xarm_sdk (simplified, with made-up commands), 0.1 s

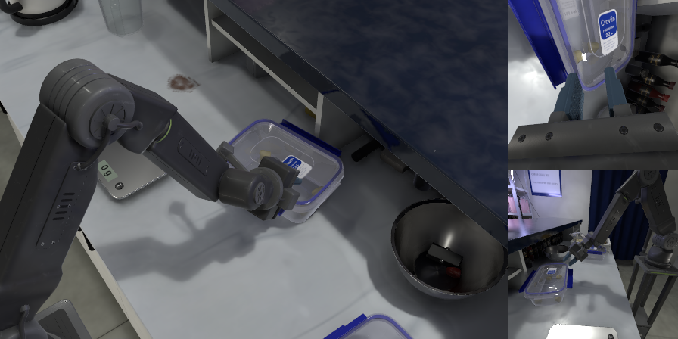R 505 70 124, 67 25 -70, 68 18 71, 29. Camera 78 -439 936, 38 54 -75, 81 -58 -1
arm.set_servo_cartesian([505.5, 70.3, 124.2, 134.7, -2.9, 107.6])
arm.set_gripper_position(267)

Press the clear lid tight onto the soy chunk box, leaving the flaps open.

arm.set_servo_cartesian([523.8, 97.2, 137.4, 131.1, -1.6, 107.5])
